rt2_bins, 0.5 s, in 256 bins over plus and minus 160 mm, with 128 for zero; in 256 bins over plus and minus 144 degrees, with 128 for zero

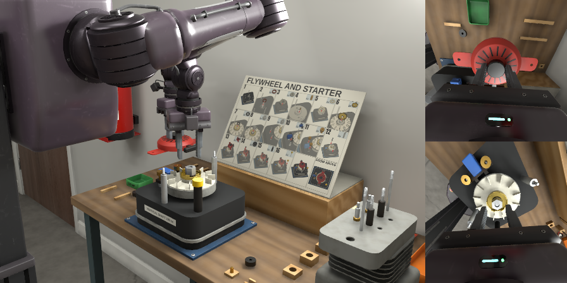R 418 -1 214, 0 0 -100, 86 -51 0, 40. L 554 213 197, -1 0 -100, 100 -1 -1, 39. Base. Camera -332 -818 598, 68 66 -30, 70 -72 0

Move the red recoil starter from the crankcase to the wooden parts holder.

0 128 128 128 128 128 128 162 133 135 42 128 128 128 185 128 128 128
